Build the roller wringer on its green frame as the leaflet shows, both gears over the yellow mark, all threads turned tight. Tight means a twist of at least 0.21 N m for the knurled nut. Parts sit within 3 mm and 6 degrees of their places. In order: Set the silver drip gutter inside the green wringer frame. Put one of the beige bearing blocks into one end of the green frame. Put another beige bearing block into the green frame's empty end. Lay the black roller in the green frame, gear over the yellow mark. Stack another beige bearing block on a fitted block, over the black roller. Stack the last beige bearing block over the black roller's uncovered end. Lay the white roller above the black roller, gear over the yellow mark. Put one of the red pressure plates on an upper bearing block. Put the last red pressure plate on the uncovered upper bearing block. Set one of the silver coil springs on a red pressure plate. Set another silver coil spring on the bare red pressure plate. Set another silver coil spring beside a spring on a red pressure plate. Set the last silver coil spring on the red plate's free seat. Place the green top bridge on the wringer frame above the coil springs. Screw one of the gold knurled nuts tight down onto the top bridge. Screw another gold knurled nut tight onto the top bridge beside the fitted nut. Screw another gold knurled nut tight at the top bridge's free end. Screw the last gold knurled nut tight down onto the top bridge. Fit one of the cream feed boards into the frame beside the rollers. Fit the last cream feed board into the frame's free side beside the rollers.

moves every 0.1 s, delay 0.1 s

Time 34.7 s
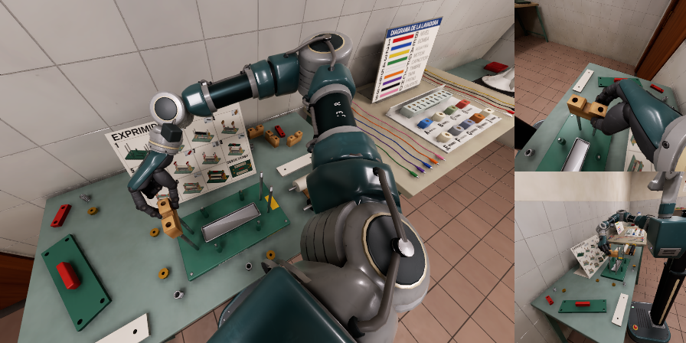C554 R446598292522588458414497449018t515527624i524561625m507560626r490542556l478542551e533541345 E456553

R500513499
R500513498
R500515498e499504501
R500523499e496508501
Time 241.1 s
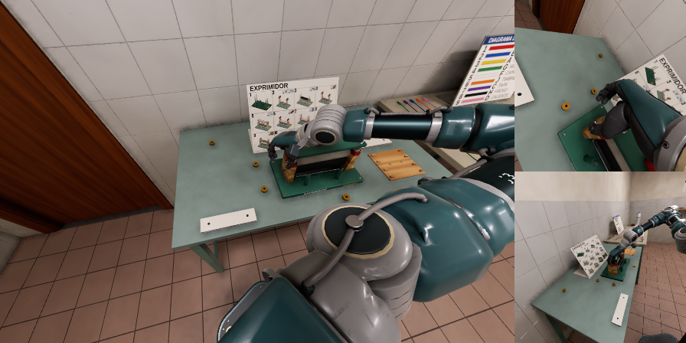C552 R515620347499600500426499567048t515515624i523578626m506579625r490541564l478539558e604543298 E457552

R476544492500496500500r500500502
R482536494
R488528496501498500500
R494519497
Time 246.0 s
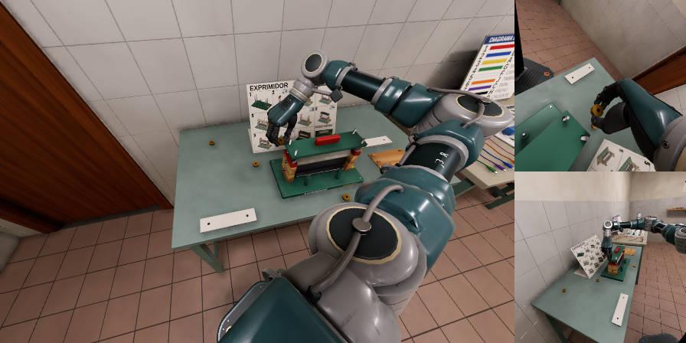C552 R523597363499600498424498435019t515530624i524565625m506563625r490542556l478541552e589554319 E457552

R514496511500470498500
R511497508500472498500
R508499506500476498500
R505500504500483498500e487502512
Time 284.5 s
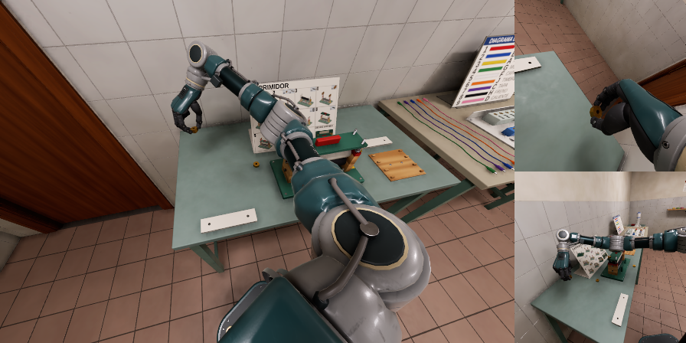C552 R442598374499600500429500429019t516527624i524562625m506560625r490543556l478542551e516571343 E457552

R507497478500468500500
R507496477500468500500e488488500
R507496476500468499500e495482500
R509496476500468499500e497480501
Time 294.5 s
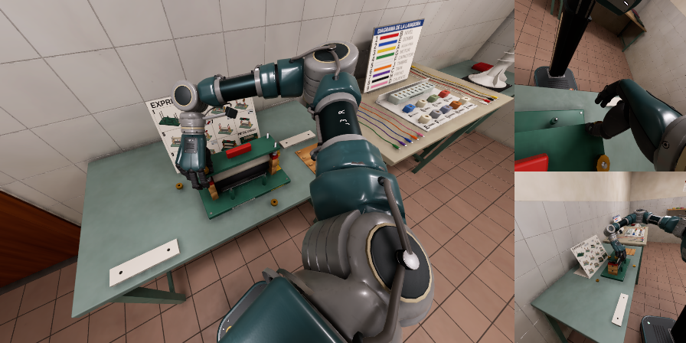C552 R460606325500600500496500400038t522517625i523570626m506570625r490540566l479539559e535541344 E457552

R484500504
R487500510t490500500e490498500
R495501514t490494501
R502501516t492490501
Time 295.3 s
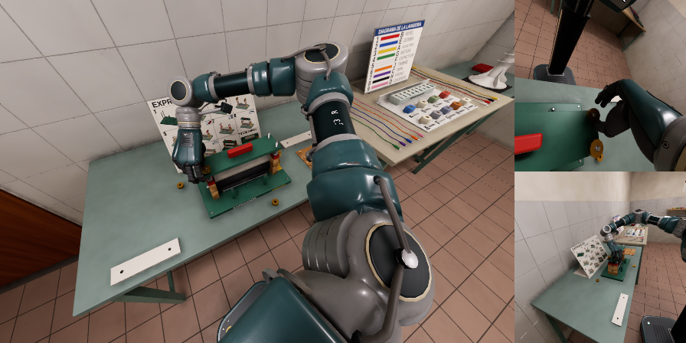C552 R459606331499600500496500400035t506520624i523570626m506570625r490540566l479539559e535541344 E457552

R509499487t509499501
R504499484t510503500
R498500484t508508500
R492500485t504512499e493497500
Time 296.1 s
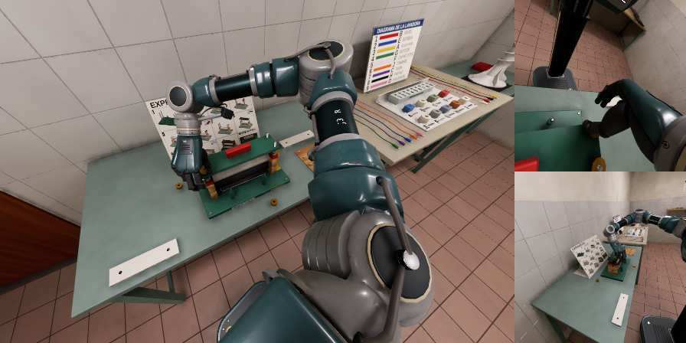C552 R458606326501600500496500400036t533519624i523570626m506570625r490540566l479539559e532540344 E457552

R490499510t483512499
R494499512t477508499
R499499511t474503499
R502499508t472497500
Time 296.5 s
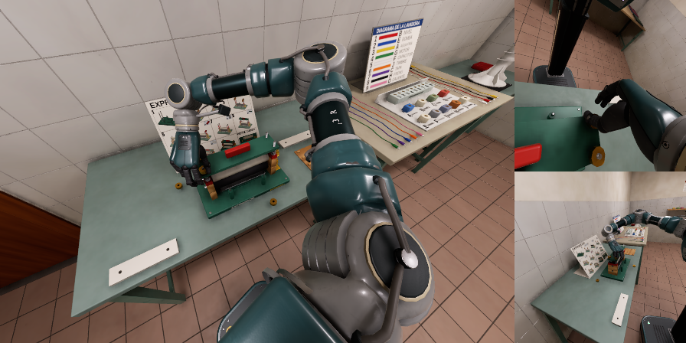C552 R457606330500600500496500400021t533534622i523570626m506570625r490540566l479539559e532541344 E457552

R504499503t471491501e509497499
R504499498t472488500
R501499492t473487499
R497499488t475487498
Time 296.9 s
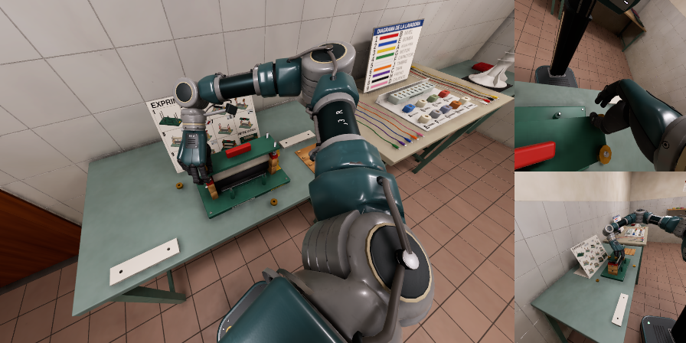C552 R462606330500600500496500400024t519531623i523570626m506570625r490540566l479539559e536541344 E457552

R492498487t477489498
R487498488t478492498
R482499492
R477499497
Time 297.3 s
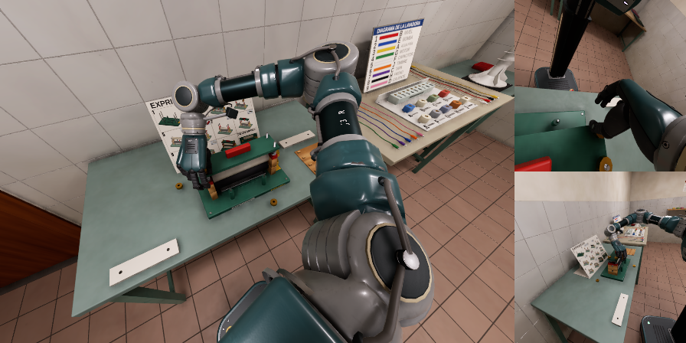C552 R460606325501600500495500400038t519517624i523570626m506570625r490540566l479539559e534541344 E457552

R472499503t474501497
R469499510t470499496e475500501
R482503521t477490497e485499500
R502502523t510501502
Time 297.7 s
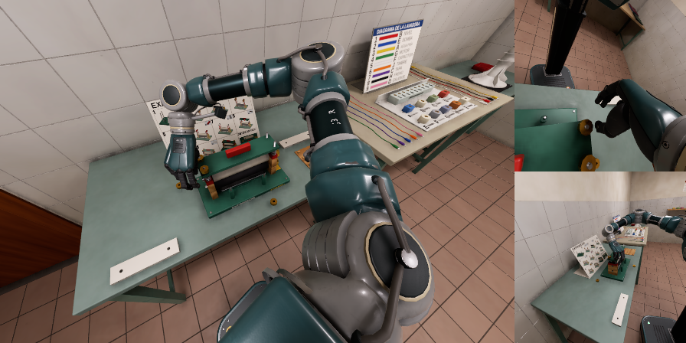C552 R453606327500600500496500400035t495520621i523570626m506570625r490540566l479539560e528540344 E457552

R518497517t517504503
R522496508500497501500t518505503
R513497503501487500500t511503501
R503499500501475499500e481499500
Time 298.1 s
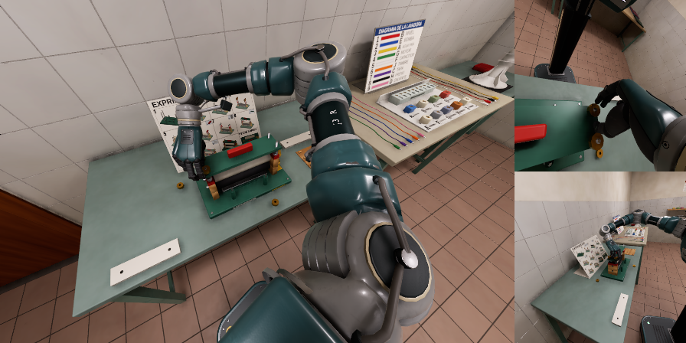C552 R459605334499600500505500400032t512523624i523570626m506570625r490540566l479539560e531541344 E457552

R498500498500470499500
R498500498500471500500
R500500498500482500500e486498499
hold
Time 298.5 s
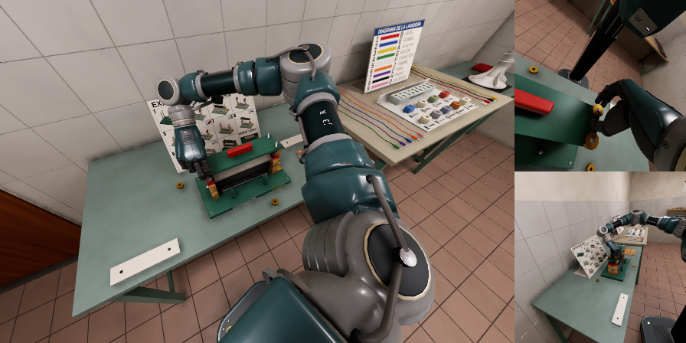C552 R459605334499600500540500408032t515523624i523570626m506570625r490540566l479539560e524540344 E457552

hold
hold
R507500494
R514501489501500499500
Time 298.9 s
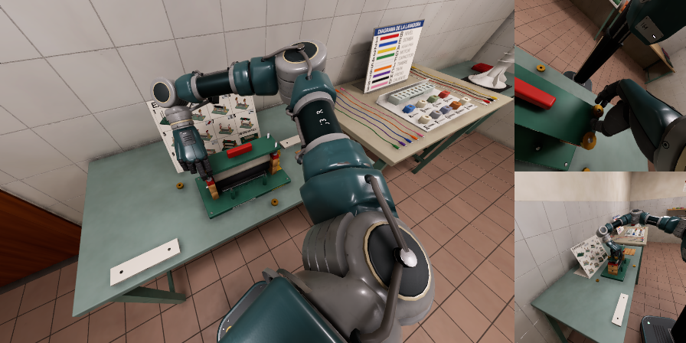C552 R460606333499600500542500409032t515523624i523570626m506570625r490540566l479539560e524540344 E457552

R515500486
R511499485500500500500
R504499483t500510499
R498499482t498513499
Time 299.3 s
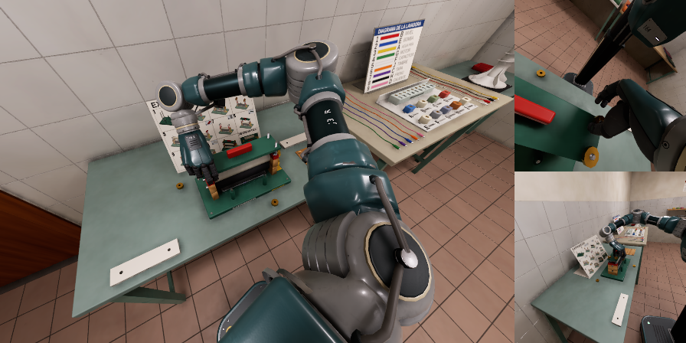C553 R465606329500600501542501409041t518514625i523570626m506570625r490540566l479539560e529540343 E457552

R491499484t494515498
R486499489t491513498e488497499
R483499495t490510498
R484500504t488501499
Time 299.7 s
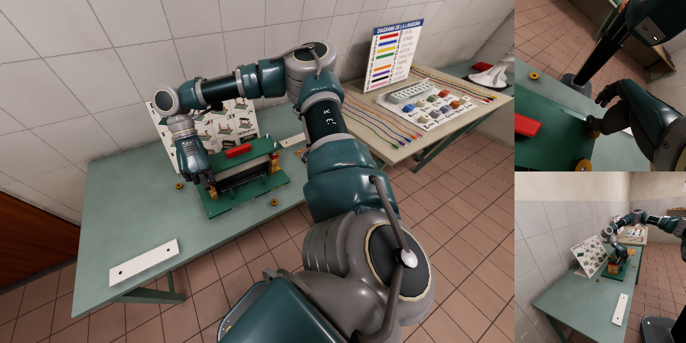C552 R462605325500600500541500409023t520532623i523570626m506570625r490540566l479539560e524539344 E457552

R490501511t491496500
R496501514t493494501
R502500512t498492502
R507499509t501493502
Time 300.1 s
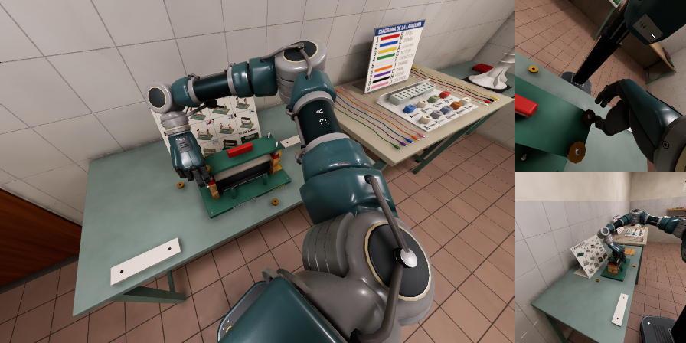C552 R459606330500600500542500409027t507528623i523570626m506570625r490540566l479539560e523540344 E457552

R511499504t504494501
R514500500t507496501
R514500494t510500501
R512499488t513505501e509497500
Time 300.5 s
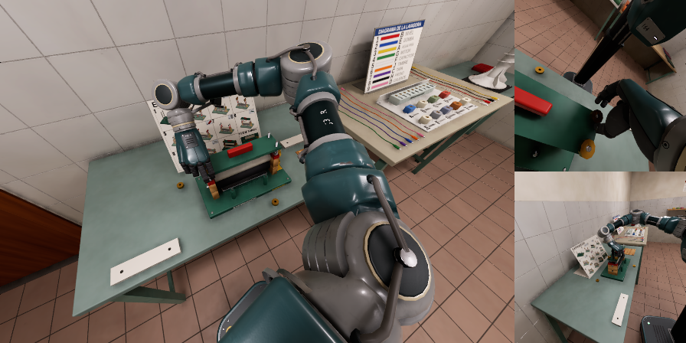C552 R464606331499600500542501409042t507513624i523570626m506570625r490540566l479539560e528541344 E457552

R506499483t512511500
R500500480t508516499
R493500478t501519498
R486499479t497515498
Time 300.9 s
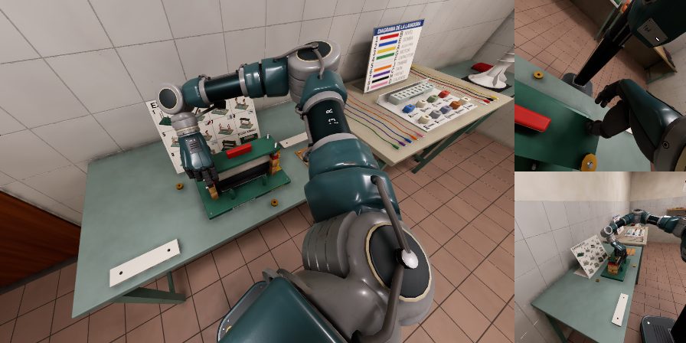C552 R464606325500600501541501409034t526521625i523570626m506570625r490540566l479539560e528540344 E457552

R479499489t492511498
R478500504t494501500e479501499
R485500517t495495501e484501499
R494500523t496493501e492501499
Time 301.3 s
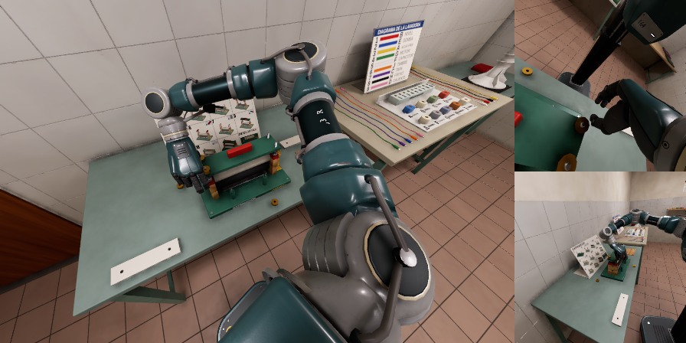C552 R457606325500600500542500409025t518530623i523570626m506570625r490540566l479539560e521540344 E457552

R505499521
R511497516
R509498508
hold
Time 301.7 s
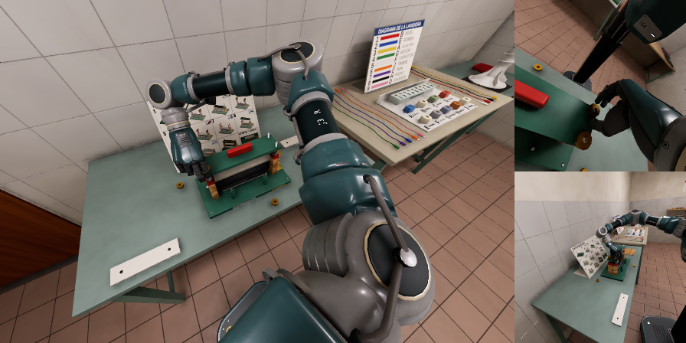C552 R459605334500600500542500409031t515524624i523570626m506570625r490540566l479539560e523540344 E457552

hold
hold
R502499499500482500500
R503499500500465500500e480496497
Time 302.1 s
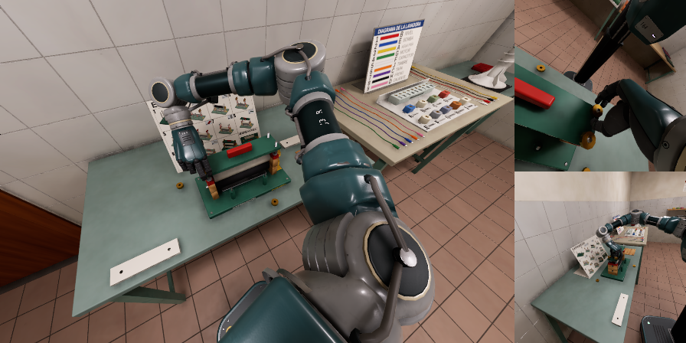C552 R459605334500600500545500410031t515524624i523570626m506570625r490540566l479539560e521541344 E457552

R501499499500459500500
R500498499501458500500
R500499499501458499500e483495496
R500500499500461499500
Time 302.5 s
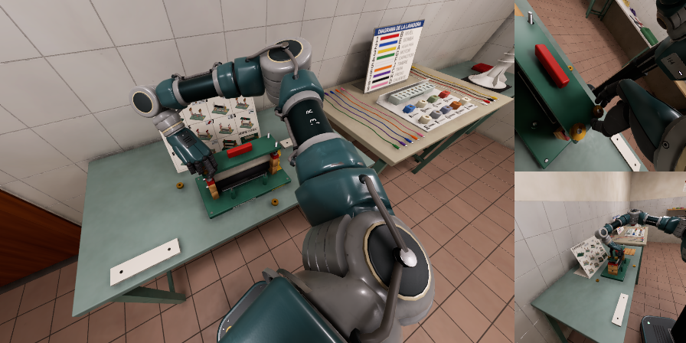C552 R460605335499600500588501453031t515524624i523570626m506570625r490540566l479539560e513538342 E457552

R500500498500476500500
R500499498500492500500
hold
hold
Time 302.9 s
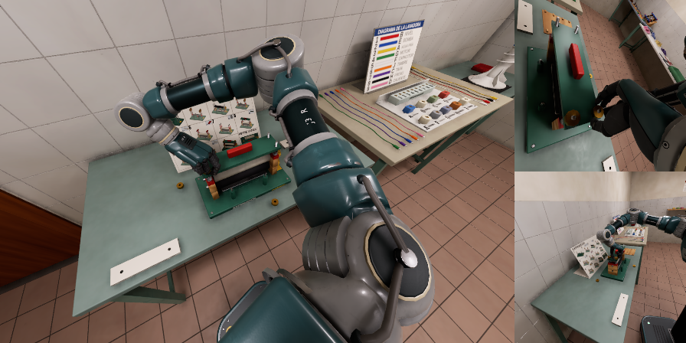C552 R460605335500600500598500481031t515524624i523570626m506570625r490540566l479539560e511538342 E457552

Rt500502500i500497500m500497500
Rt500505500i500494500m500495500
R500500498m500495500
Rt500504500i500494500m500495500
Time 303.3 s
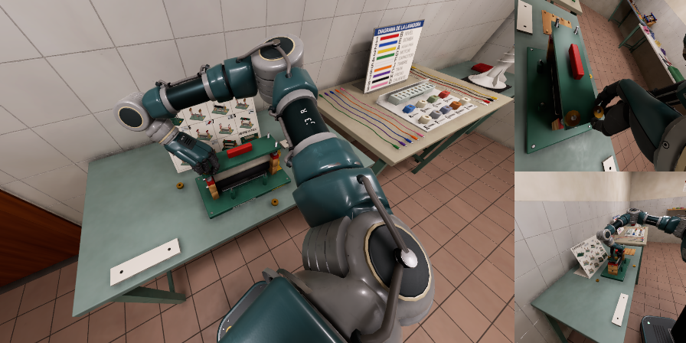C552 R460605335500600500598500481024t515527624i523565626m506566625r490540566l479539560e511538342 E457552

Rt500499500i500494500m500495500
R501500498501503500500i500496500m500499500
R501500498501521501500t501511498i499495498m500495498r500500499l500500499e506503502
R500501498500540501500t502523493i499492496m500491495r500500497l500500497
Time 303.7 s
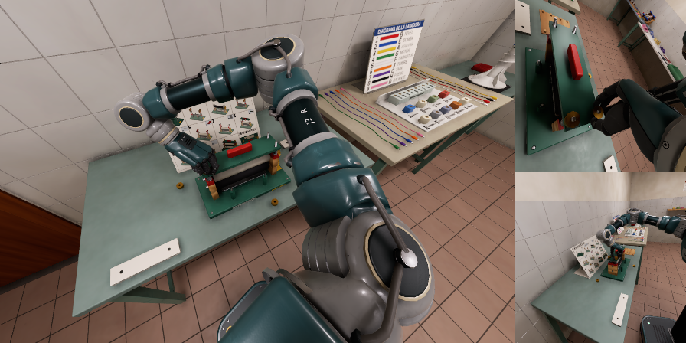C552 R460606335499600501592501460020t515527624i524562626m506564625r490540565l479539559e513538342 E457552

R499501499500550500500t503527491i498490496m500489495l501500497e517506504
R500500498500552500500i498489496r500500497
R500500498500551501500t504526490i498488496m499487495r500500497l501501497e531504504
R500500498500551501500t504527489i498487495m499486494
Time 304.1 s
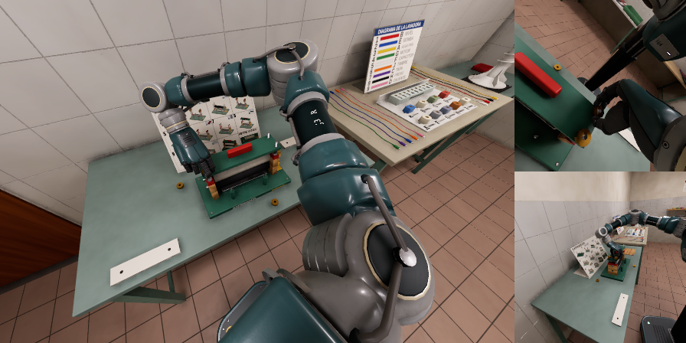C552 R460606334500600501538501408018t515530624i524562625m506564625r490540562l479539555e522540344 E457552

R500500498500551500500t504527490r500500497e540502501
R500500498500551500500r500500497l500500498
R500500498500551501500e546501496
R500500498500552501500r500501497l500500498
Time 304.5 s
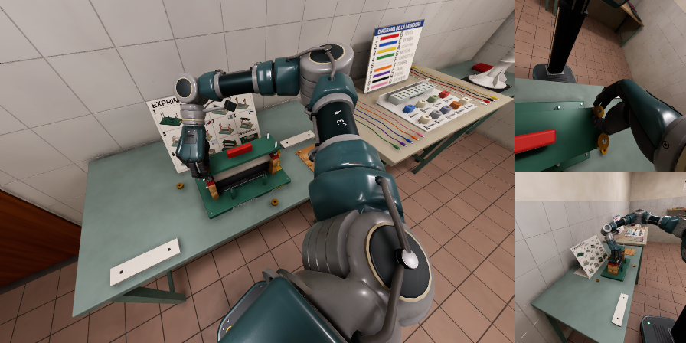C552 R460606334500600501463501407018t515529624i524562625m506564625r490540559l479540553e540541343 E457552

R500500498500552501500e546498490
R500500498500551500500
R500500498500547500500r499501499l500501499
R499500498501543500500
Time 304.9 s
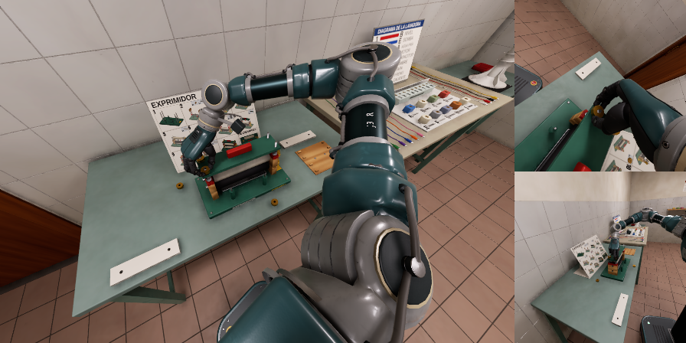C552 R459606334500600500414500449018t515529624i524561625m506564625r490541557l479540552e557540339 E457552

R499500498501539500500e518490491
R499500498501536501500r500502499l500501499
R499500498501534500500e510504497
R500500498500533500500e507516500
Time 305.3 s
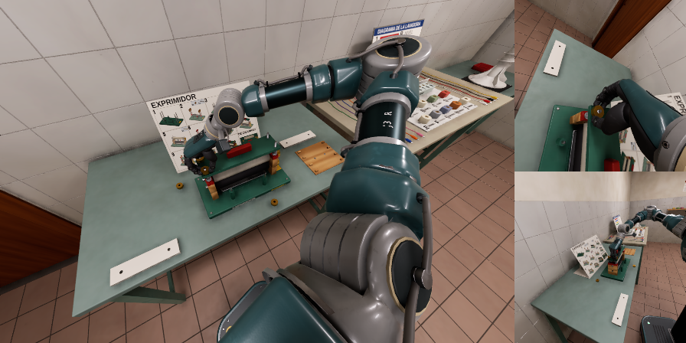C552 R459606334500600500400500507018t514529624i524561625m506564625r490543556l478542551e563538336 E457552

R500500499501534500500e502517502
R499500499501537499500
R499500499501540499500
R499500499501541500500
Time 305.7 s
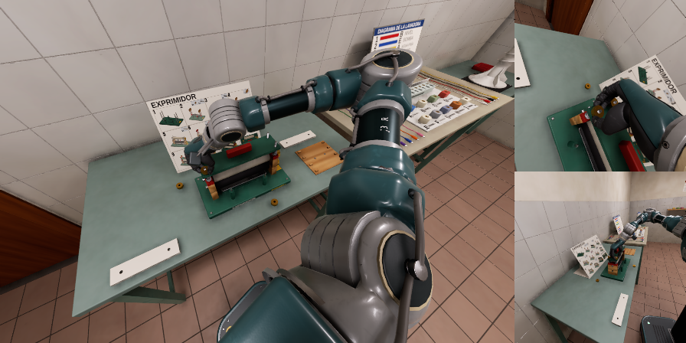C552 R459606334500600499415500553018t514530624i524561625m506564625r490543556l478542550e560541338 E457552

R500499499501542500500
R500499499501542499500t506527489
R500500500501542499500
R500499500501542499500e454491506
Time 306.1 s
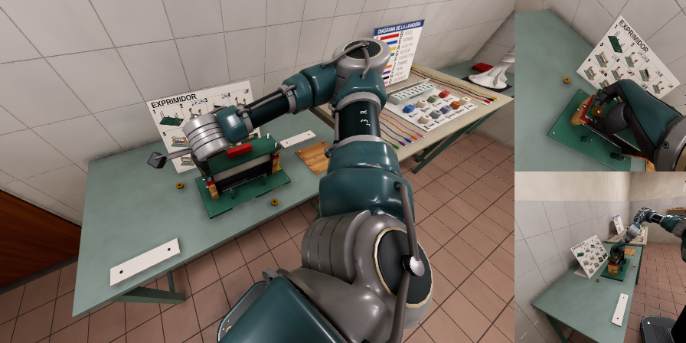C552 R459606334499600499461500592018t513530623i525561625m506564625r490543556l478542550e545538342 E457552

R500499500501542499500e451487502
R500499500501531499500t509527490
R500499499501515499500
R501499499t513527490m499485493
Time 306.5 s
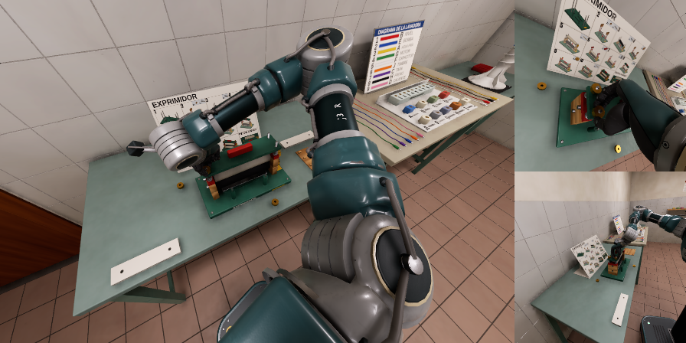C552 R459606334499600500504500600017t510530623i525560624m506564625r490543556l478542550e531535343 E457552

hold
hold
R500499499500506500500
R500499499500516500500t513527489i496488496
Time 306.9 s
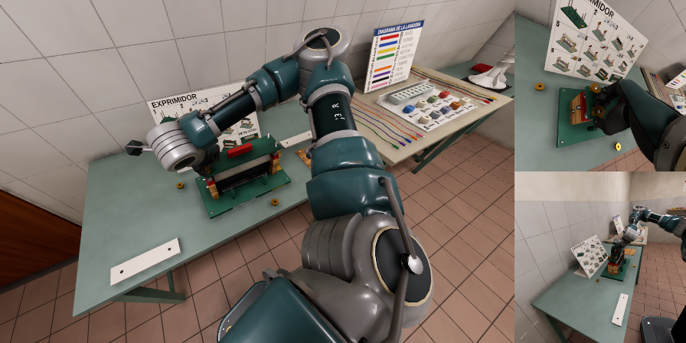C552 R459606334499600500507500600017t511530623i525561624m506564625r490543556l478542550e530535343 E457552

R499498499500516499500
hold
hold
Rt514528489
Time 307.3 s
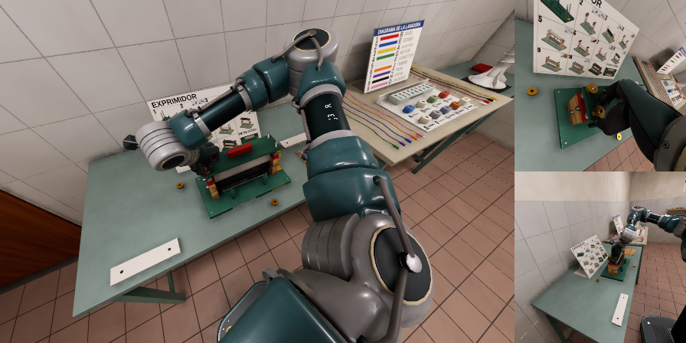C552 R459606334500600500521500598017t512530623i524561625m506564625r490543556l478542550e526535343 E457552

hold
R500499499500506500500e496497499
R501499499500523500500
R500499499501535500500t514528489i497487495e472491495
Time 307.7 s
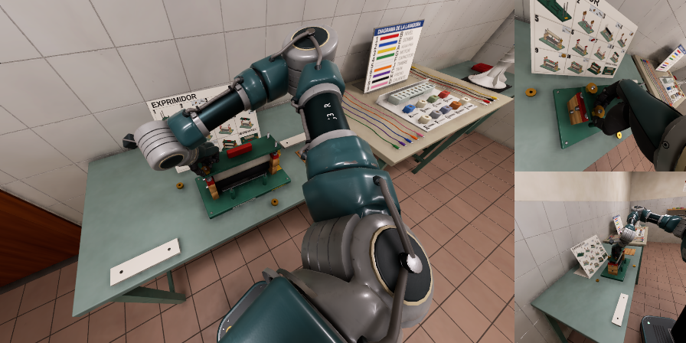C552 R459606334499600499534501594018t512530624i524561625m506564625r490543556l478542550e523534343 E457552

R500499499501525499500
hold
Rt504525490i497487495m500480492
Rt492515494i498489496m500484494
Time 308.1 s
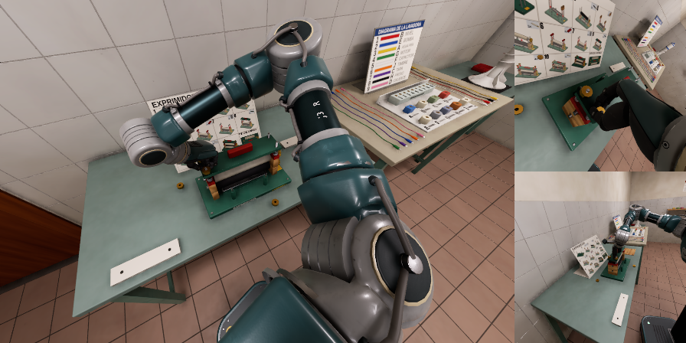C553 R459606335500600501554499584000t529549617i523556624m506561624r490543556l478542550e518532341 E457552

Rt492507498m499487495
R499498493t490497501i500496498m499495497r500499502l500499501
Rt489482506i501506501m500505500r500498506l501498506
Rt488473507i501513501m501511501r500496507l501497506
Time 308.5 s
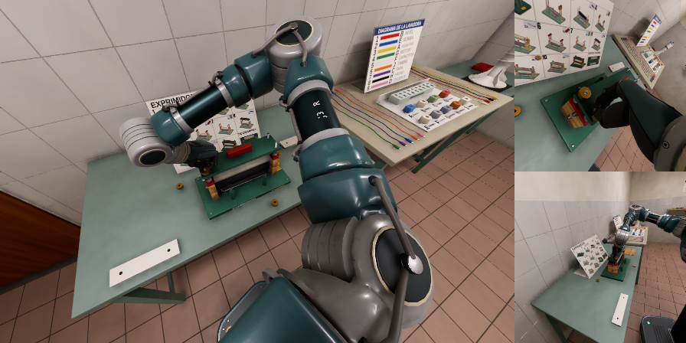C553 R459606335500600501554499584000t528551617i523558624m506560624r490542558l478541552e518532340 E457552

R500497493t487471508m500511501r500498507l501499507
R500498493499499500500t484466508m500508501
Rt482463506m500502500r500501503
Rt479459505l500500501
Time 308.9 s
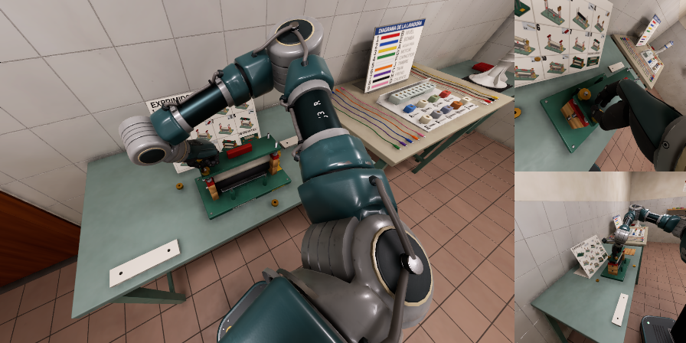C553 R459605335500600501555499583012t527543619i524570625m506571625r490540565l479539559e518532340 E457552

R500501490499494500500t480457504
R501504497500480500500t489484500e514499501
R501503502499465500500t503509501e528497502
R501501501499458500500t507518501
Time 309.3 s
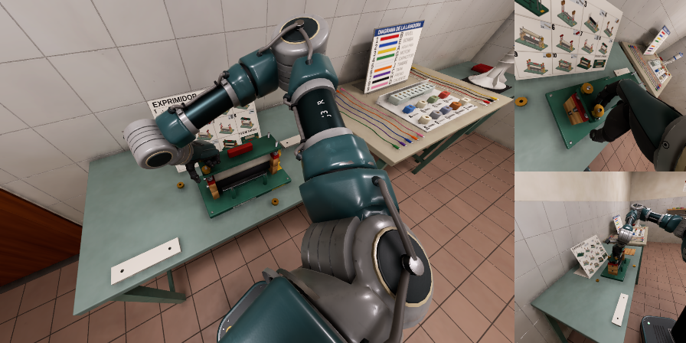C552 R460606335500600500530500596048t508507624i524570625m506570625r490540566l479539559e524531342 E457552

R500499499500457500500t507516500
R499499497500457500500e543505499
R499499497500461501500
R500499498501477501500
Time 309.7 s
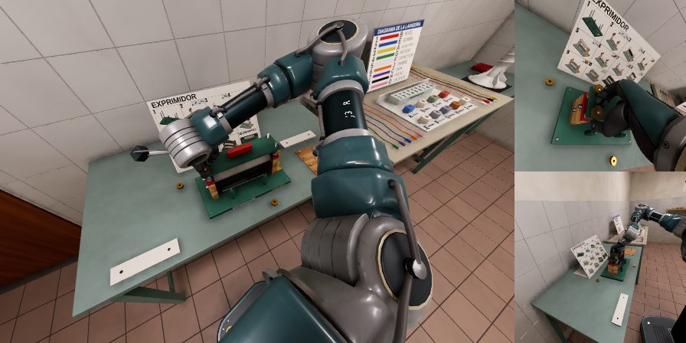C552 R459606334500600500468500595032t515523624i524570625m506570625r490540566l479539559e541533342 E457552

R500499499501492500500
R498500499500499500500
hold
R501499498t500501500i500498500m500497500
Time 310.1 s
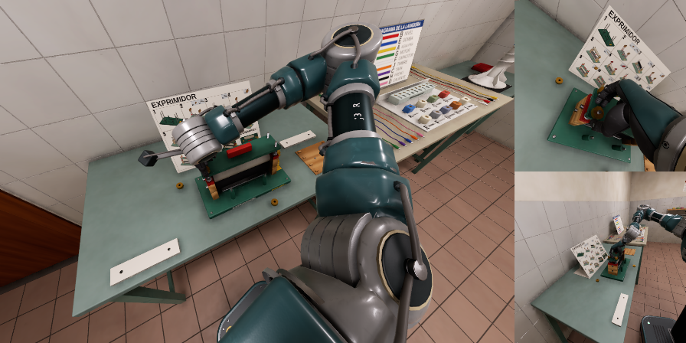C552 R459606335500600500462500592032t515523624i524570625m506570625r490540566l479539559e543534341 E457552

Rt500503500i500496500m500495500
R500498498
Rt500503500i500496500m500495500
R500500498t500503500i500496500m500495500
